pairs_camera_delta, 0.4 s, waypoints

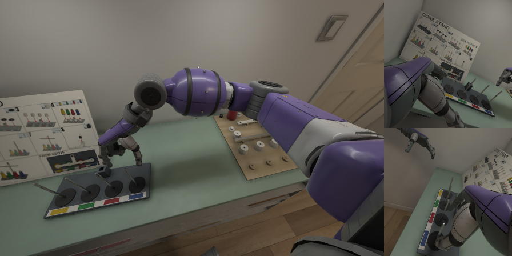R -194 99 363, 1 89 46, -100 3 -4, 44, tips 15 6 124, 15 87 126, 7 43 73, -10 40 65. L -463 262 184, 73 1 69, 55 60 -58, 96, tips 15 12 123, 21 -106 124, 4 -106 125, -13 -107 122. Base. Head -29 46. Camera 490, 0 -70 -72

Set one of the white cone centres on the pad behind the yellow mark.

R: position x=+77 y=-27 z=+11 rotation rx=-0.4 ry=+0.0 rz=-0.3 grip=-1 thumb thumb_x=+0 thumb_y=+0 thumb_z=+0 index index_x=+0 index_y=+0 index_z=+0 middle middle_x=+0 middle_y=+0 middle_z=+1 ring ring_x=+0 ring_y=+0 ring_z=+0 | L: position x=+0 y=-1 z=+0 rotation rx=-0.3 ry=-0.1 rz=+0.1 | base forward=+0 left=+0 turn_left=+0.0 | head pan=+0.1 tilt=+0.0
